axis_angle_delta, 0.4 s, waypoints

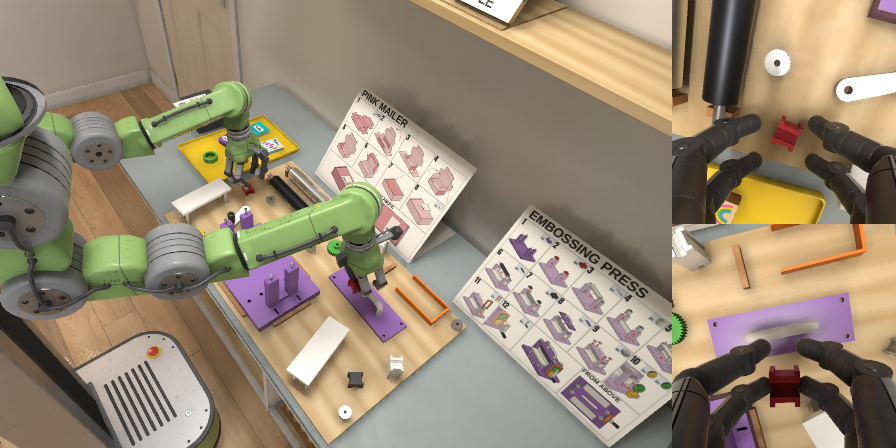R 555 -367 127, 21 -5 -98, -22 -98 0, 20, tips 18 -18 146, 18 18 147, -18 19 147, -18 -18 147. L 552 101 73, 9 -4 -99, -97 -22 -8, 37, tips 18 27 147, 18 -26 147, -18 -27 147, -18 27 147. Base. Camera 114 -695 895, 48 47 -74, 77 -63 9

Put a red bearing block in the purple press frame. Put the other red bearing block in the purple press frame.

right position: 0.0 0.0 0.0; rotation: 0.14 0.99 0.01 0.1; gripper: 2.0; thumb: 0.0 0.0 0.0; index: 0.0 0.0 0.0; middle: 0.0 -1.3 -0.4; ring: 0.0 1.3 -0.4
left position: -0.3 -0.6 -2.2; rotation: 0.15 0.22 -0.96 21.9; gripper: 3.7; thumb: 0.0 0.0 0.0; index: 0.0 0.0 0.0; middle: 0.0 0.0 0.0; ring: 0.0 0.0 0.0
base: 0.0 0.0 0.0
